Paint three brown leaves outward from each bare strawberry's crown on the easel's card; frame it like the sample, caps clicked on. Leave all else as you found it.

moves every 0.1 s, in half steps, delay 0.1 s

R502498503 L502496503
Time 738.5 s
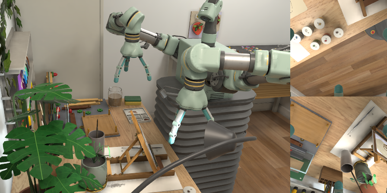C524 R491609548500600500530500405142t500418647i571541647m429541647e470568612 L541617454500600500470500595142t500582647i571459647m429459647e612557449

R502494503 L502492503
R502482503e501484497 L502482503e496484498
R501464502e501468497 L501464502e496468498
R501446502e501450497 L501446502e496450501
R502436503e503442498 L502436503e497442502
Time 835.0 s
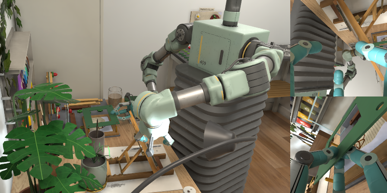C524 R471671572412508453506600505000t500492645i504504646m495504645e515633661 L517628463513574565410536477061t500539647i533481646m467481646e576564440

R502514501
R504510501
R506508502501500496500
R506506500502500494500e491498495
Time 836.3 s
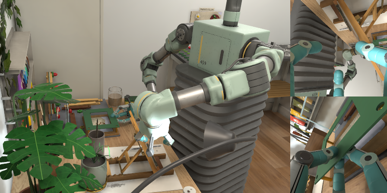C524 R471675572412512453511599506000t500491645i504504646m495504645e514633660 L517628463513574565410536477061t500539647i533481646m467481646e576564440

R502490501498500508500
R502486501
R502484501498500506500
R502480501
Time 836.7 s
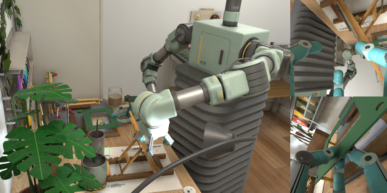C524 R471674572412509453507600505000t500492645i504504646m495504645e515634660 L517629463513574565410536477061t500539647i533481646m467481646e576564440

R500480500
hold
hold
R502496501
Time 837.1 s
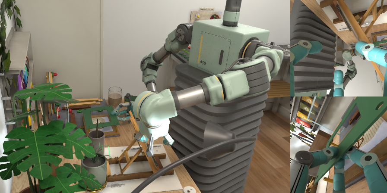C524 R471671572412507453506600504000t500492645i504504646m495504645e514633661 L517628463513574565410536477061t500539647i533481646m467481646e576564440

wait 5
R502498501
hold
hold
R502504501
R502510501
R502514501
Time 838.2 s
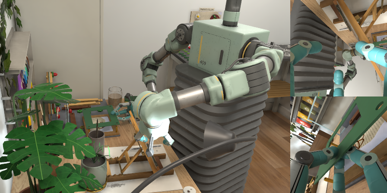C524 R471671572412507453506600504000t500492645i504504646m495504645e514633661 L517628463513574565410536477061t500539647i533481646m467481646e576564440

R502512501
R504510501501498498500
R504508501501498496500
R506504502502500494500
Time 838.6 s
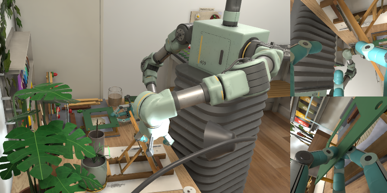C524 R471674572412507453506600505000t500492645i504504646m495504645e515634660 L517628463513574565410536477061t500539647i533481646m467481646e576564440

R506504502502500492500
R506506502503500490500
R504508501503500490500
hold
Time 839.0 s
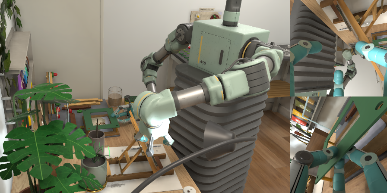C524 R471675572413511453510599506000t500492645i504504646m495504645e515634661 L517628463513574565410536477061t500539647i533481646m467481646e576564440

hold
Rm533480466
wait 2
R504502501500500500500
R504500501499500504500
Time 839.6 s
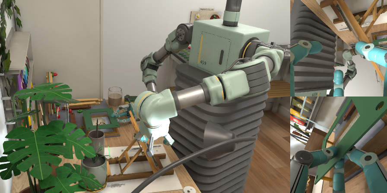C524 R471675572413513453511599506000t500491646i505504646m495504645e514633661 L517628463513574565410536477061t500539647i533481646m467481646e576564440

R504496501498500508500
R504492501498498508500
R502488501498498506500
R502482501498500506500
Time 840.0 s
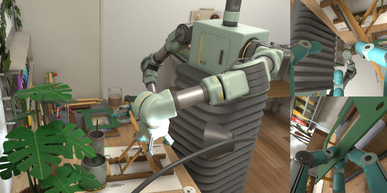C524 R471674572412509453508600505000t500492645i504504646m495504645e515634660 L517629463513574565410536477061t500539647i533481646m467481646e576564440

R502480501
R502480501
hold
R502492501
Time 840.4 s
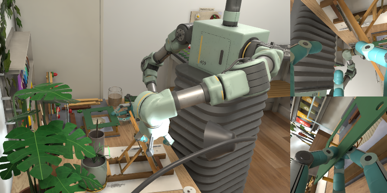C524 R471672572412507453506600504000t500492645i504504646m495504645e515634661 L517628463513574565410536477061t500539647i533481646m467481646e576564440

R502496501
R502496501
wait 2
R500500500501498498500
R497504501501498496500
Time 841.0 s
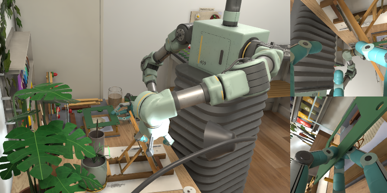C524 R471671572412507453506600504000t500492645i504504646m495504645e515633661 L517628463513574565410536477061t500539647i533481646m467481646e576564440

R497506501
R499506502
R502506501
R502506501
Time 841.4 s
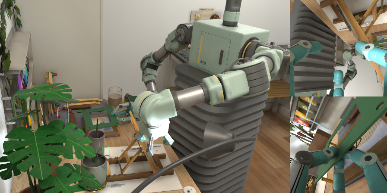C524 R471672572413509452507600505000t500492645i504504646m495504645e514633661 L517628463513574565410536477061t500539647i533481646m467481646e576564440

R502506501
R502506501
hold
hold
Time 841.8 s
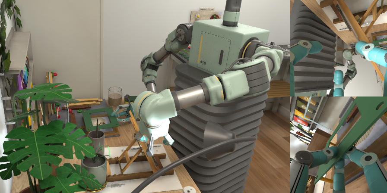C524 R471674572413509452507600505000t500492645i504504646m495504645e515633661 L517628463513574565410536477061t500539647i533481646m467481646e576564440

hold
R502498501501500498500
R502500501501500496500
R502502501
R502504501501500496500
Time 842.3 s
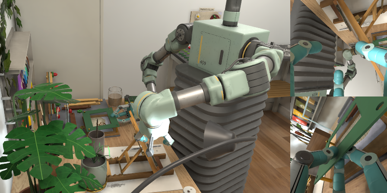C524 R471674572413510452509599505000t500492645i504504646m495504645e515633661 L517628463513574565410536477061t500539647i533481646m467481646e576564440

R502504501501500496500
R502502501501500496500
R502500501
hold
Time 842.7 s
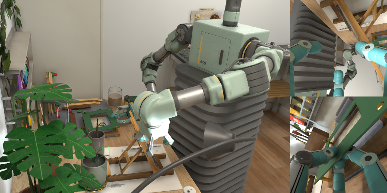C524 R471676572413513452511599506000t500492645i504504646m495504645e515633661 L517628463513574565410536477061t500539647i533481646m467481646e576564440

hold
Rt500516491i481488486m519488486
Rt500500499i499500500m501500500
Rt500499500i501501500m499501500
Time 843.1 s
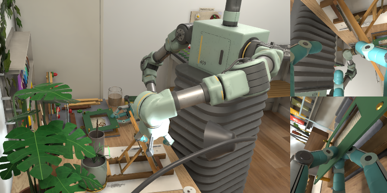C524 R471676572413513452511599506000t500491646i505504646m494504646e515633661 L517628463513574565410536477061t500539647i533481646m467481646e576564440

Rt500498499i502501499m498501499
Rt500497499i503501499m498501499
Rt500492500i508504500m493503500
Rt500485501i514507501m487506501
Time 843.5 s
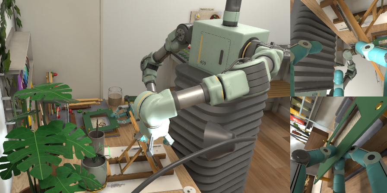C524 R471676572413513452511599506006t500487645i508507646m492506645e515633661 L517628463513574565410536477061t500539647i533481646m467481646e576564440

Rt500489501i513506501
hold
Ri504501500m496502500
Ri502501500m498501500
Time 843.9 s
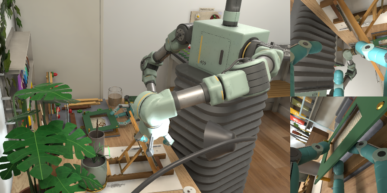C524 R471676572413513452511599506032t500475646i520512647m480512647e515633661 L517628463513574565410536477061t500539647i533481646m467481646e576564440

Ri502501500
R504498501503502490500
R506496502509502478500i501502500
R508494501514504463500
R512492502516504457500
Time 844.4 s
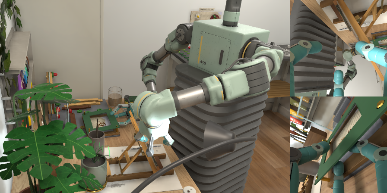C524 R471676572413518453516598508034t500475646i522511646m479513646e514632661 L517628463513574565410536477061t500539647i533481646m467481646e576564440

R515492500517504455500e467470504
R516492503517504455500
R516494501517504455500i499499500
R516494503517504455500
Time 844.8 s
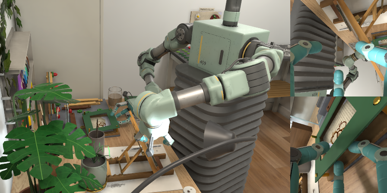C524 R473676573421545458542589517035t500475646i522513646m479513646e509627663 L517628463513574565410536477061t500539647i533481646m467481646e576564440

R514492502517504455500
R514492502517504453500
R513488500517506453500
R510488501519506454500
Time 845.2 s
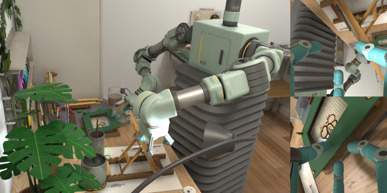C524 R476676573435568466565573523034t500475646i521512646m479513646e504623662 L517628463513575565410536477061t500539647i533481646m467481646e576564440

R508486501519504454500
R504486501517504453500
R502484501517504455500
R502484501517506455500
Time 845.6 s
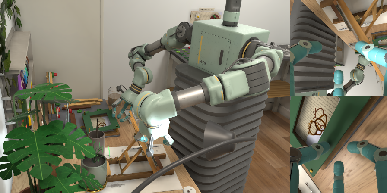C524 R477674574456587476582549528034t500475646i521512646m479513646e496619658 L517629463513574565410536477061t500539647i533481646m467481646e576564439

R503486499514504463500
R503490499508502475500
R504496499
hold
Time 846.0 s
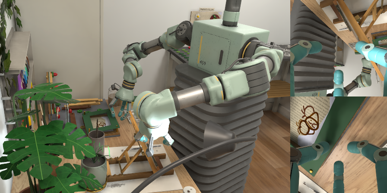C524 R478672574477596484592527529034t500475646i521512646m479513646e490615653 L517629463513574565410536477061t500539647i533481646m467481646e576564439

hold
hold
R506504500
R509510499
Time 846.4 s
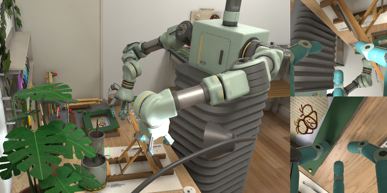C524 R478672574478596485592526529034t500475646i521512646m479513646e490615653 L517628463513575565410536477061t500539647i533481646m467481646e576564439

R511514497
R511514497
hold
hold
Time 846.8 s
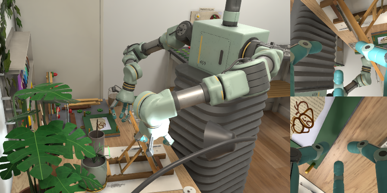C524 R479675573478596485592526529034t500475646i521512646m479513646e491616653 L517628463513574565410536477061t500539647i533481646m467481646e576564439

R502498501
R502498501
hold
R502500501
R502504501
R502512501
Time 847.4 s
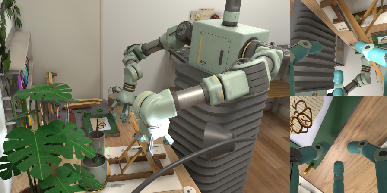C524 R480676573478596485592526529034t500475646i521512646m479513646e491617653 L517628463513574565410536477061t500539647i533481646m467481646e576564439

R502518501
R504520501
R502516501
R502512501
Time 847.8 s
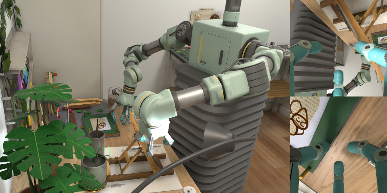C524 R480679573478596485592526529034t500475646i521512646m479513646e492618653 L517628463513574565410536477061t500539647i533481646m467481646e576564439

R502504501
R503496499
R503488499
R502480501
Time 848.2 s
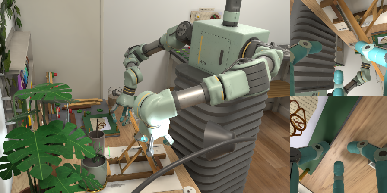C524 R480680573478596485592526529034t500475646i521512646m479513646e492619653 L517628463513575565410536477061t500539647i533481646m467481646e576564439

R502480501
hold
hold
hold
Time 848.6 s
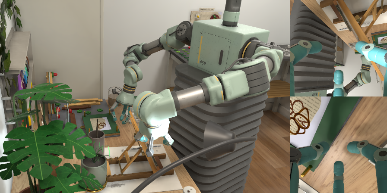C524 R480678573478596485592526529034t500475646i521512646m479513646e491617653 L517628463513574565410536477061t500539647i533481646m467481646e576564439

R500466500m501500500
R492436498t500503499i495497498m505497498
R465410491499500496500t500499500i500500501m500499500
R436410484501500492500t500503499i496497498m504497498
R407412474499500489500t500500501i502501501m498501501
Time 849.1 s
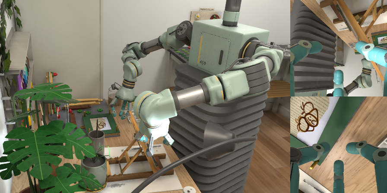C524 R478669573478596484592526529029t500476646i519511646m481511646e488613652 L517628463513575565410536477061t500539647i533481646m467481646e576564439

R392416471498500487500
R384416469498500487500
R384416469498498487500
R385416467498498487500
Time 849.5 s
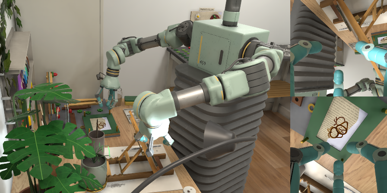C524 R460655568486598484594518529031t500476647i520512646m480512646e481605647 L517629463513575565410536477061t500539647i533481646m467481646e576564439

R383418466496500486500e457474417
R381424466497500484500
R381436466497500484500
R383466473498498487500
